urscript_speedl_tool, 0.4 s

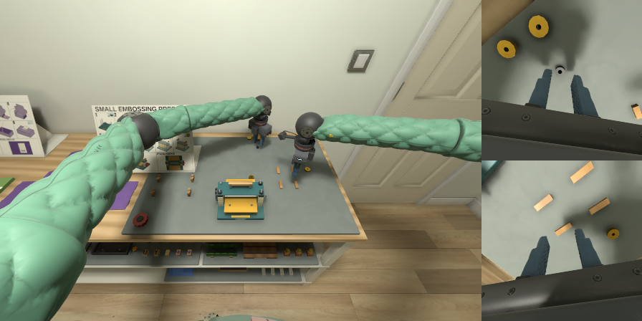R 223 558 507, 0 100 0, 38 0 93, 39. L 91 615 746, 0 100 0, 70 0 -71, 30. Base. Camera 666, 0 71 71, 100 0 0

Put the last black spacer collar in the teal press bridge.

speedl(in_tool([-0.105, 0.156, 0.062, 0.00, 0.01, -1.64]), a=5) # right
rq_move(164) # right
speedl(in_tool([0.001, 0.001, 0.000, 0.00, 0.00, 0.00]), a=5) # left
rq_move(185) # left
set_base([0.000, 0.000, -0.002])
